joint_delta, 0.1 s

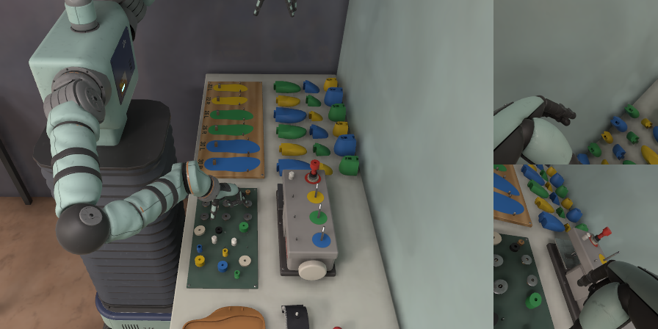R joints 28 81 -57 133 42 -51 62, 356 -251 982, 8 -4 -100, 87 50 5, 60, tips 13 -11 103, 13 88 104, 5 37 62. L joints 112 66 -75 106 118 -100 97, 471 142 1347, 0 0 -100, -100 0 0, 81, tips 13 10 103, 18 -89 104, 3 -90 105. Torso joints 380. Base. Camera 411 -997 1873, -1 72 -70, 100 1 0

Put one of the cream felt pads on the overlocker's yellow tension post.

R486503510503536483536501t500500500i500501500m500500500 L501500500499501499500500 B500500500
